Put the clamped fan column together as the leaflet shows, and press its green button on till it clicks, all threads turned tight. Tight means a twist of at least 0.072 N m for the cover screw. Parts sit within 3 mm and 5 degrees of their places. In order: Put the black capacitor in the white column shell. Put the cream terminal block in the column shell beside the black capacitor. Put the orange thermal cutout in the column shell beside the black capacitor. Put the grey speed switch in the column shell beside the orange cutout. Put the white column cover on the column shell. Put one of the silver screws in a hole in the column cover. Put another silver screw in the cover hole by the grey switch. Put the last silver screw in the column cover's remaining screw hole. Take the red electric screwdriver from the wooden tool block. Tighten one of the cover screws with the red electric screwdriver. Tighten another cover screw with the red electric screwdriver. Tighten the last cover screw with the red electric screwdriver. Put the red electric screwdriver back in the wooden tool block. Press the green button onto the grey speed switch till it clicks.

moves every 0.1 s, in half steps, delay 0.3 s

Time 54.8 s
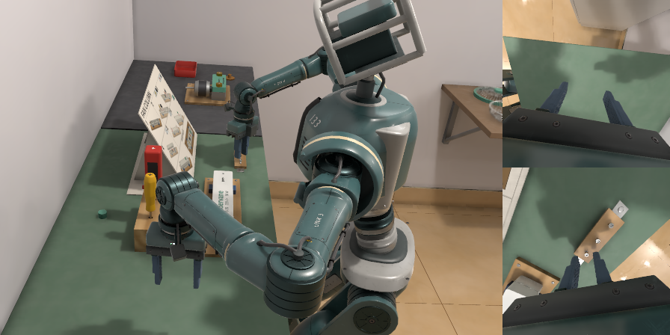C529 R503706639501600500561499579023e570624659 L471682455501600500400501509067e519627398

hold
R500502500
hold
hold
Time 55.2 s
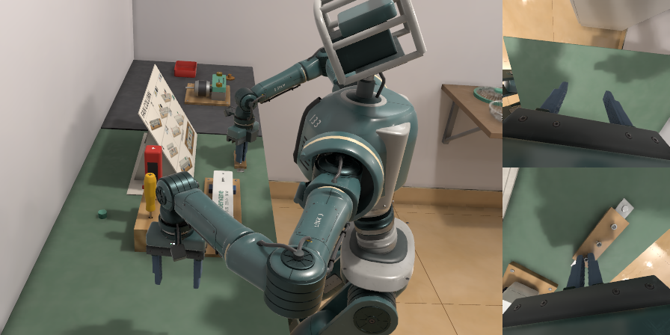C529 R504710639500600500562500579008e569625659 L471682455501600500400501508067e519627398

R500474500
R500444497
R499420477
R497420453
R493444423
R491474401
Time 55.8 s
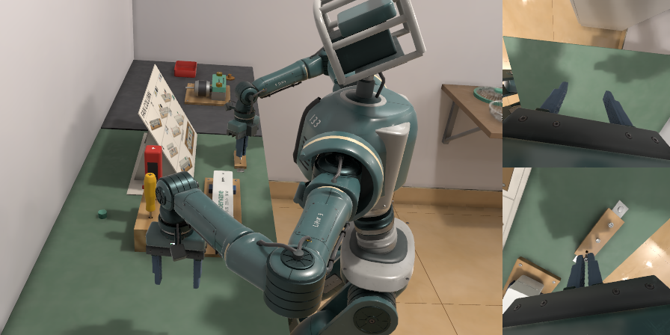C529 R504700637500600500562500579008e572623659 L471682455501600500400501508067e519627398

R492494390e429478489
R491498388499500498500
R491500388 L500500500
R491500388
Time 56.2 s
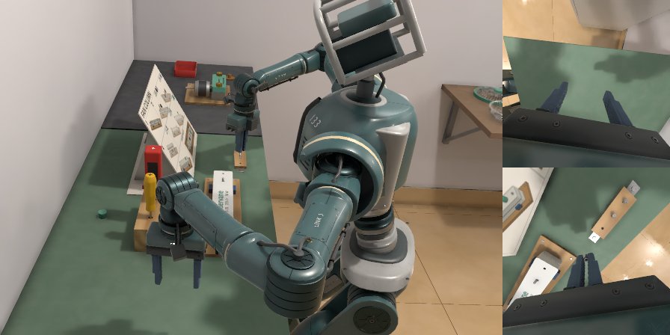C529 R502693618500600501562499579008e563620658 L471682455501600500400501508067e519627398

R491500388
R491500388e402488454
R491500388e402488444
R491498388e405490436
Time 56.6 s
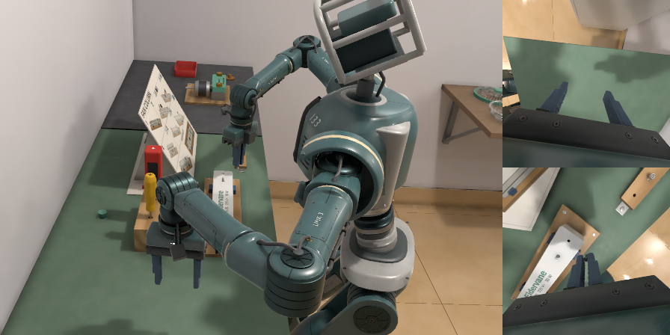C529 R500692595501600501562499579008e543617652 L471682455501600500400501508067e519627398

R491500388e409494427
R491500388e413496416
R491498388
R490498391
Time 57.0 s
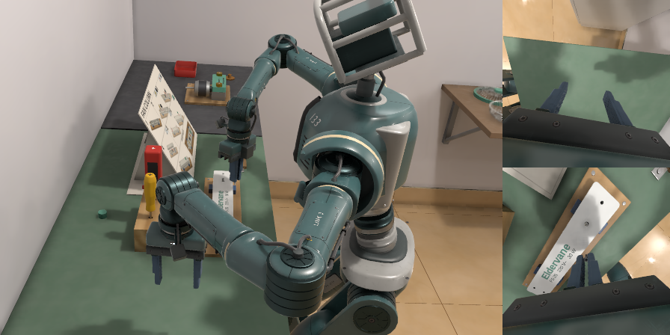C529 R498692572500600501562499579008e523615638 L471682455501600500400501508067e519627398

R490498391
R490502394
R493508413500498500500
R495516437
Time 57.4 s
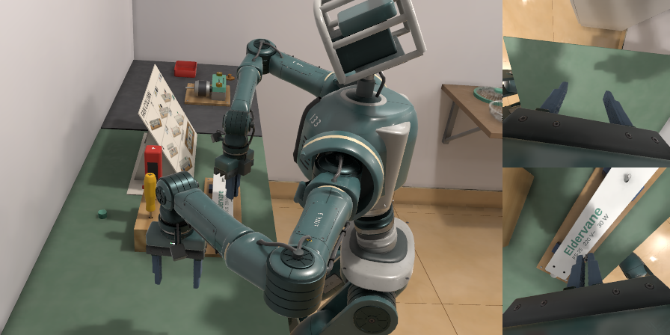C529 R496692549500600501562499579008e508615619 L471682455501600500400501508067e519627398

R497512468
R498506488
hold
hold
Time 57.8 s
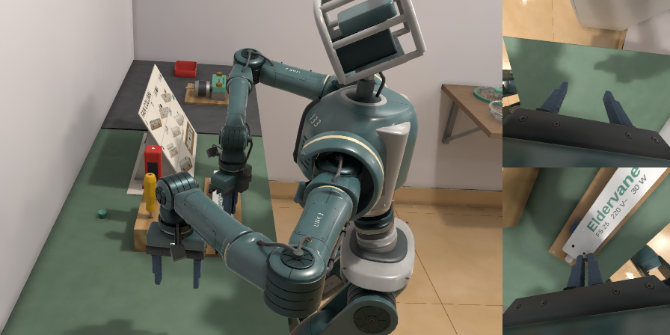C529 R495694536500600502561499579008e502617607 L471682455501600500400501508067e519627398

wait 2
R500500503
hold
R500500503
hold
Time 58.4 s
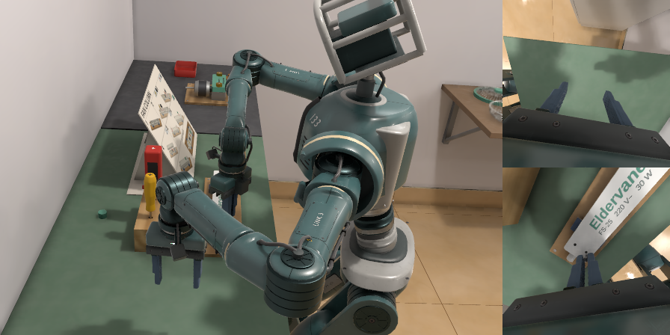C529 R495695535500600501561499579008e502618606 L471682455501600500400501508067e519627398

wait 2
R500502500
R499506498
R499510498499502498500
R499512498
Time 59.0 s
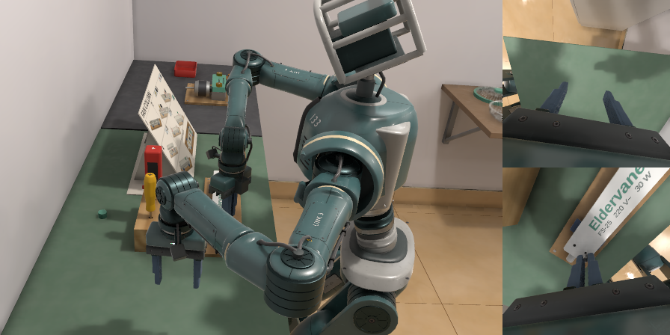C529 R495695536500600501561499579008e502618606 L471682455501600500400501508067e519627398

R498512501
R500510500
R500508500
R500508500
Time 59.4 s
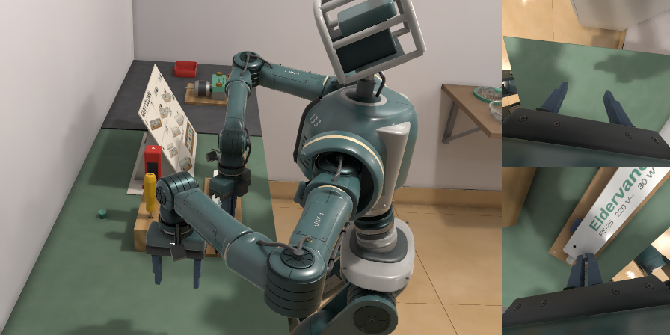C529 R495697535501600501562499579008e502620606 L471682455501600500400501508067e519627398

R500510500
R500510500
R500508500
hold
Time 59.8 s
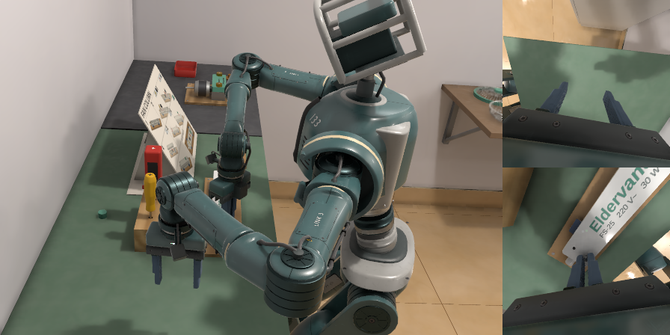C529 R495699536501600501562499579008e502621606 L471682455501600500400501508067e519627398

R500502500
hold
hold
R500502500500500500510
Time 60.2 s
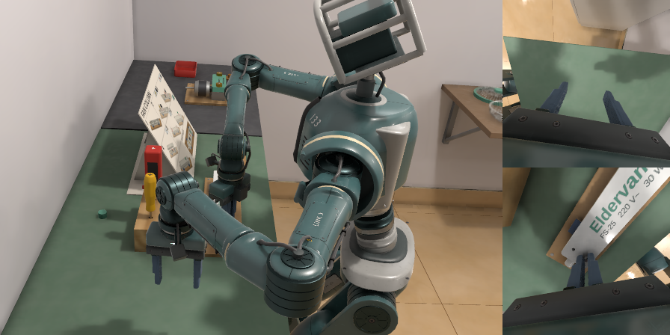C529 R495700535501600501562499579008e501621606 L471682455501600500400501508067e519627398

R500502500500500500509
hold
hold
R498490501
R499466506e505472506
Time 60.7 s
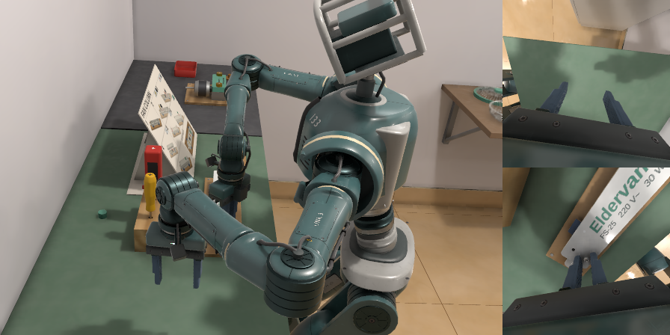C529 R495700535501600501562499579017e501621606 L471682455501600500400501508067e519627398

R502446522500500500509
R506454557
R508476592
R508496610
R508508613
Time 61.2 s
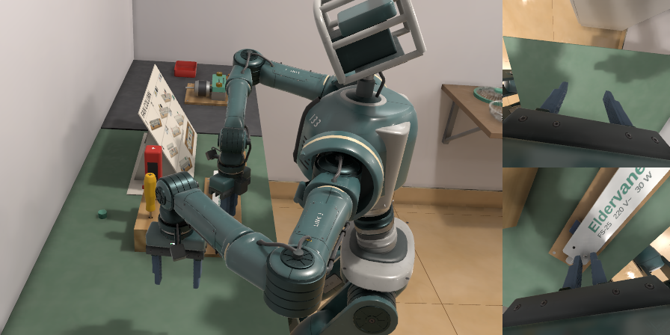C529 R495693538501600501562499579022e504615612 L471682455501600500400501508067e519627398

R509512614 L500500500
R509512614e577500584
R509514614
R509514614501498502500
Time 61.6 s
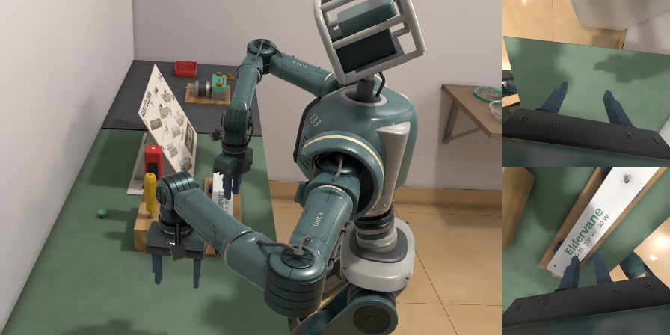C529 R497692561501600500562499579026e517616632 L471682455501600500400501508067e519627398

R509512614
R509512614
R509512614
R506512614e589506535
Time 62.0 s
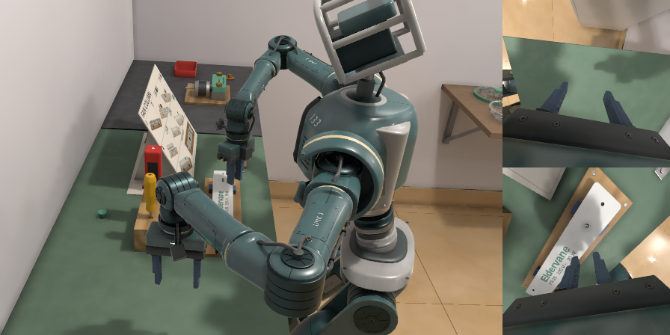C529 R498695585500600500561500579026e536617648 L471682455501600500400501508067e519627398

R506512614
R509512614
R509512614
R509512614
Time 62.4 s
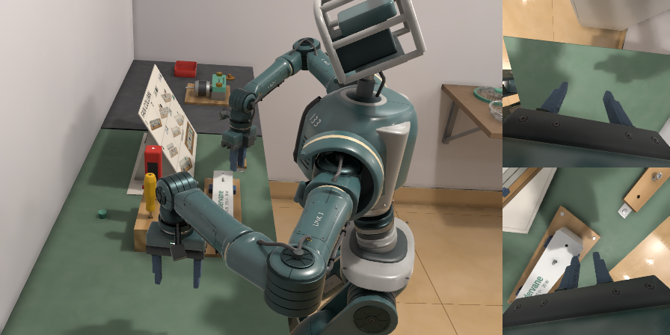C529 R500697608501600500561500579026e555619657 L471682455501600500400501508067e519627398

R509512614
R508516607
R505526581503500500500
R502530553
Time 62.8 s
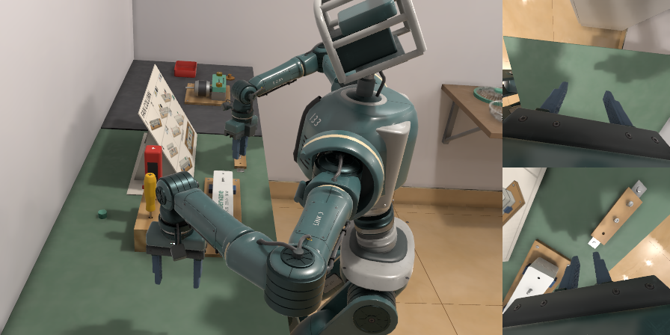C529 R502700632501600500561500579026e569623659 L471682455501600500400501508067e519627398

R500520526
hold
hold
hold
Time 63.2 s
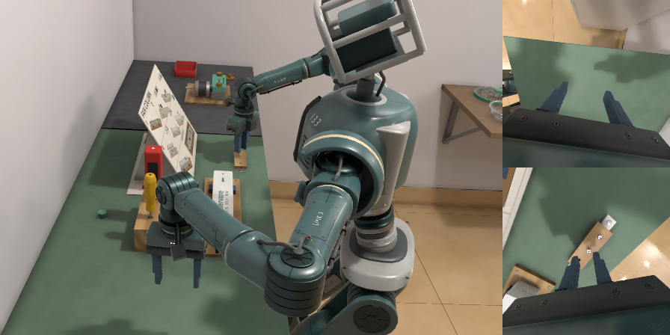C529 R503705647501600500561499579026e572625659 L471682455501600500400501508067e519627398

hold
hold
R500498497
hold
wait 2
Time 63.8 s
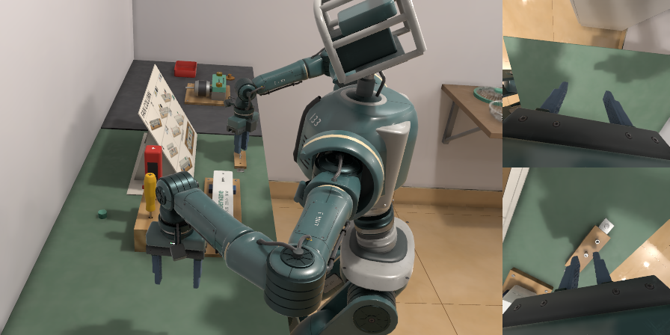C529 R503705648501600501561499579026e572625659 L471682455501600500400501508067e519627398

R500522500499500498495
R500538500499502498474
R500532500
hold
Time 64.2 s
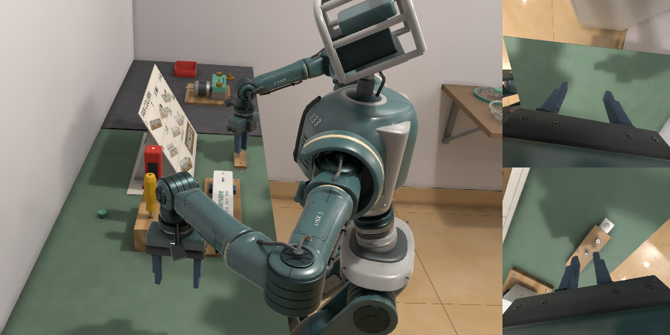C529 R503706647501600501561499579022e572625659 L471682455501600500400501508067e519627398

hold
hold
hold
R499478496
R496452485e507486499
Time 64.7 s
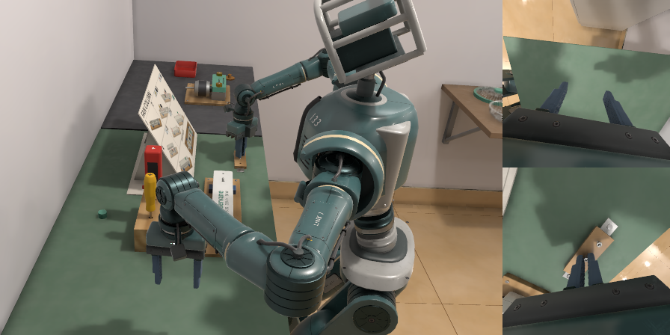C529 R503710647501600500562499579008e571626659 L471682455501600500400501508067e519627398

R487442456e490478498
R478454427
R472466406500498500500
R470474398
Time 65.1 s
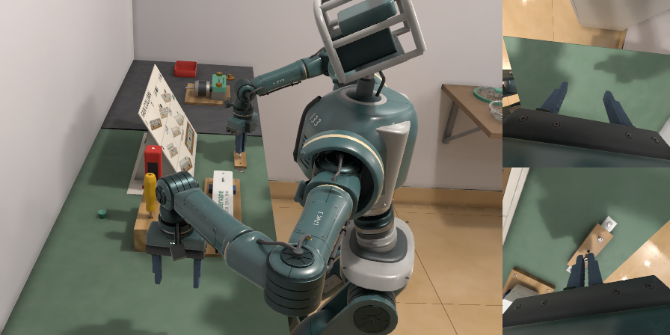C529 R502702643501600500562499579008e571623659 L471682455501600500400501508067e519627398

R471480396
R470482398
R471482399
R472484401e422480471
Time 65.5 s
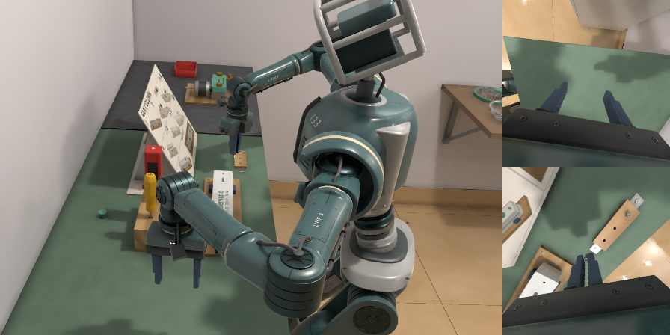C529 R496696623501600501561499579008e559620657 L471682455501600500400501508067e519627398

R478494420e432484471
R484506443
R491510471
hold
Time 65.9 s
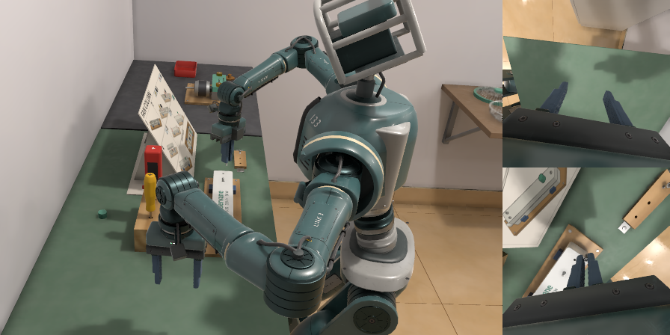C529 R491693605501600501561499579008e546617653 L471682455501600500400501508067e519627398

hold
hold
R500500500
hold
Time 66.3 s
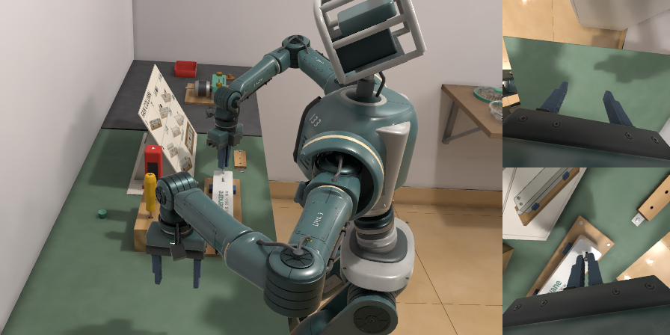C529 R490695600501600501561499579008e540617650 L471682455501600500400501508067e519627398

R500504500
R500510500
R500512500
R500512500
R501512502
R501512502
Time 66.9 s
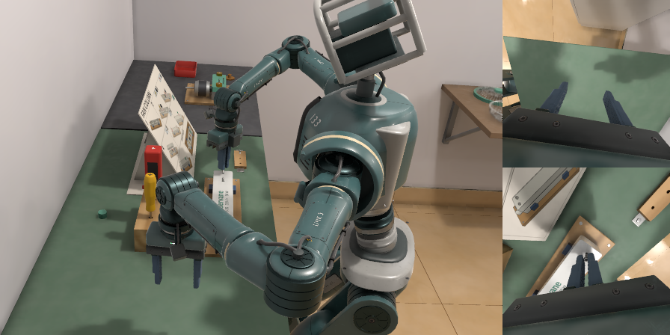C529 R490696600501600501561499579008e539617650 L471682455501600500400501508067e519627398

R500512500
R499512498
R500510500
R500506500
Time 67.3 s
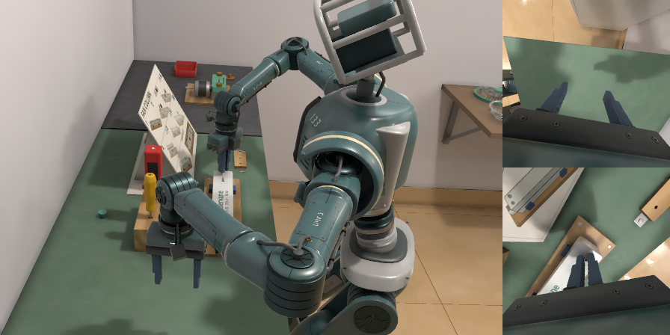C529 R490699600501600501561499579008e539619650 L471682455501600500400501508067e519627398

hold
hold
R500500500
hold
hold
